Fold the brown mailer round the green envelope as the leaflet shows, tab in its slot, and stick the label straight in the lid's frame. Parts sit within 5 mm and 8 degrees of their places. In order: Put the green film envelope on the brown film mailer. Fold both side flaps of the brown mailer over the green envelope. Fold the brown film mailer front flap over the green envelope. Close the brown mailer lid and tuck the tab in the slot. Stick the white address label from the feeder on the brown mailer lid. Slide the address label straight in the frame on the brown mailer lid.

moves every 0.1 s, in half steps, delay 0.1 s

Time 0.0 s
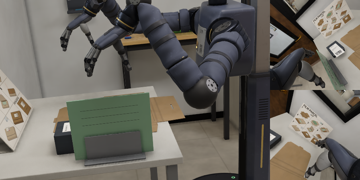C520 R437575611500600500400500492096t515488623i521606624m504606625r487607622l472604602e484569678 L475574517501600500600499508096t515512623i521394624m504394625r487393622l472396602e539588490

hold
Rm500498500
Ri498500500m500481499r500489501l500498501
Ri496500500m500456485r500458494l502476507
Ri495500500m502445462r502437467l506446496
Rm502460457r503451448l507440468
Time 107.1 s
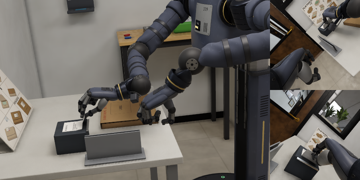C520 R445621545436577493424436493000t514544622i522553625m505554624r490542556l478542551e495592631 L507612491500600500599500490013t517473606i517433607m506457574r490460566l478461559e609549480

R476464498e476462498
R474462498500500498500e478464498
R474458498
R474458498e482468499
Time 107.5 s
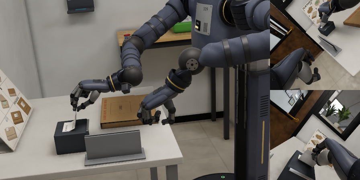C520 R439613545438579494422438492000t514543623i522553625m505553624r490542556l478542551e490585631 L507612491500600500599500490013t517473606i517433607m506457574r490460566l478461559e609549480

R472456498500500502500e480458496
R472452498500500504500e484464499
R472452502499498508500e486474505 L500500502
R477456506499494510500 L497502508
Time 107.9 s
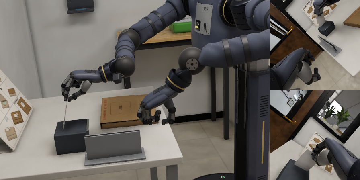C520 R433603544437577493423437492000t514543623i522553625m505553624r490542556l478542551e486577630 L507612491500600500599500490013t517473606i517433607m506457574r490460566l478461559e609549480

R498472524497482508500t502518492 L490504529500502498500
R520488544498470506500 L482508551498506498500
R529498557496466504500 L477508560498508498500
R533502559496464502500 L477508562498508498500
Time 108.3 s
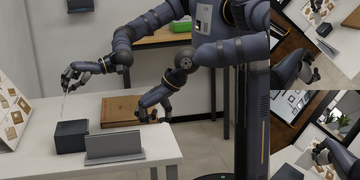C520 R435598552435573479430432480000t514543623i522553625m505553624r490542556l478542551e479576648 L504614500501600500599499486013t517473606i517433607m506457574r490460566l478461559e604551479

R535504557498462502500 L479510560500508498500e458508495
R536504555498462502500 L479512558500506496500
R536504555498462502500 L477508558498508498500
R533502557496462502500 L479510560498508498500
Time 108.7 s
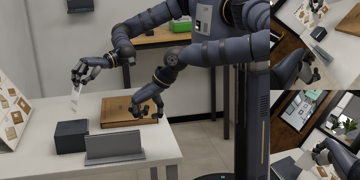C520 R442598562441572463438430464000t514543623i522553625m505553624r490542556l478542551e477576667 L500616512503600499598497481013t517473606i517433607m506457574r490460566l478461559e597553478

R533502557496462502500 L479510560500508498500
R535504557498462502500 L479510560500508498500
R536504555498462502500e524482596 L477510558500506498500
R534502555496462502500e529480591 L477510558500506498500
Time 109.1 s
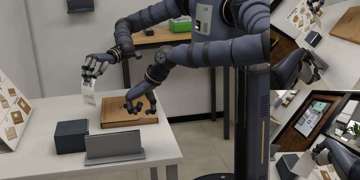C520 R451598575454569444454428448000t514543623i522553625m505553624r490542556l478542551e481573695 L494618527505600498597495475013t517473606i517433607m506457574r490460566l478461559e583557479

R532502555496462502500 L479510558498508498500
R532504555498460502500 L479510558498508498500
R534502553496460502500 L479508560500508498500
R534502553496462502500 L479508558500508498500
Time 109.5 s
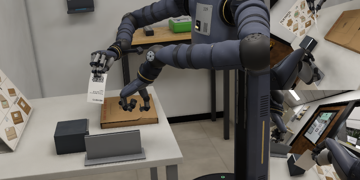C520 R459598586471567431472426439000t514543623i522553625m505553624r490542556l478542551e490572712 L490621540507600497595493469013t517473606i517433607m506457574r490460566l478461559e571561482

R532504553498464500500 L479510558498508498500
R530506553500464500500 L479510556498506498500
R528506552498462502500t501517493 L479510556500506498500e446508524
R528506552496464502500 L477510558500508498500
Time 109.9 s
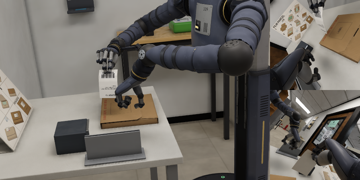C520 R467599597491566425490425435000t514543623i522553625m505553624r490542556l478542551e504583721 L485623553508600496593491464013t517473606i517433607m506457574r490460566l478461559e558564487

R526514546496468502500 L477508558500508498500
R523530538498472502500 L479510560500508496500
R514560521498482500500 L479510558498506498500
R505584508498492500500 L479510556498506498500
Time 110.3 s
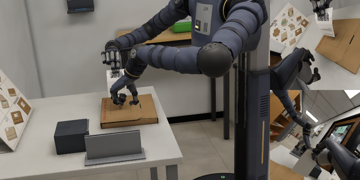C520 R472604605504565424504424435000t514543623i522553625m505553624r490542556l478542551e509587723 L481625564510599495591489459013t517473606i517433607m506457574r490460566l478461559e549567492

R502562502 L487506535
R500522500 L495502512500502500500
hold
hold
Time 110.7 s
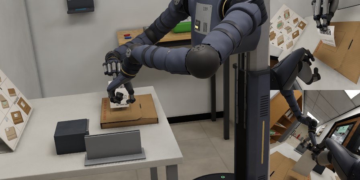C520 R472614606505564423505423436000t514543623i522553625m505553624r490542556l478542551e512593720 L479626571511599494589488457013t517473606i517433607m506457574r490460566l478461559e542568497

hold
R500500500
R500506500500500498500 L500502506500504500500
R502520500500500496500 L499508516500510500500
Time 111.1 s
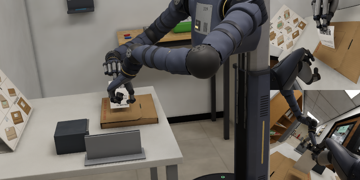C520 R472614606506564423505423436000t514543623i522553625m505553624r490542556l478542551e512593720 L479626571511599494589488457013t517473606i517433607m506457574r490460566l478461559e542568497

R502532506500500496500 L498514526500514500500
R498534520 L496516530500514500500
R498530530500500498500 L496514530500514500500
R497528534 L498514530500516500500
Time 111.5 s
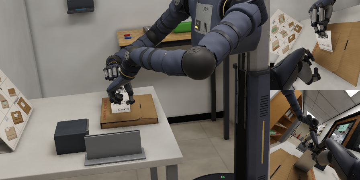C520 R472622610507564424503423436000t514543623i522553625m505553624r490542556l478542551e515595720 L478629577510599493584488447013t517473606i517433607m506457574r490460566l478461559e539570501

R497528534 L498514528500516500500e485504515
R498532530 L498516528502516500500e483502517
R498534526 L496516528500516502500
R498534522 L496518530500516502500
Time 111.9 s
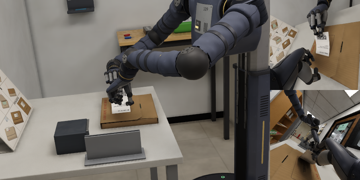C520 R472628616507564424503423436000t514543623i522553625m505553624r490542556l478542551e517595722 L477633582509599492577488438013t517473606i517433607m506457574r490460566l478461559e536571504

R499534518 L497522532500516500500
R499532514 L497524532500516500500
R501528512 L495524534500518500500
R499526508 L495526534500518500500
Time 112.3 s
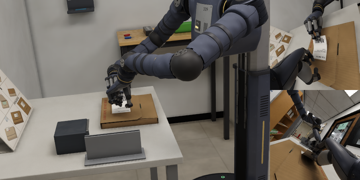C520 R472636620507564424503423436000t514543623i522553625m505553624r490542556l478542551e519598721 L476638591508599491567488427013t517473606i517433607m506457574r490460566l478461559e531574511

R500522506 L496522526500514500500
L499510514
hold
hold
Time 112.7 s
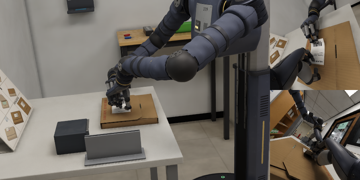C520 R471638621507564424503423436000t514543623i522552625m505553624r490542556l478542551e520599720 L476641594508599490562487423013t517473606i517433607m506457574r490460566l478461559e529575514

hold
L500514498
L500526500
L500532500
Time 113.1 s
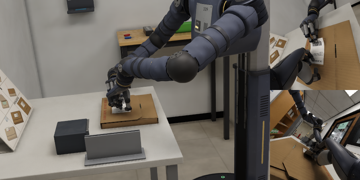C520 R471638621507564424503423436000t514543623i522553625m505553624r490542556l478542551e519599720 L476644594508599490563487423013t517473606i517433607m506457574r490460566l478461559e530577514

Rt501513495i499489495m500491495 L500528500
R500498498t500504499i500496499m500497499 L502524498500500500500i499499502
Rt500499500i499501500m500501500 Li499497504
R500498498t500498500i499502500m500502500 Li499496505
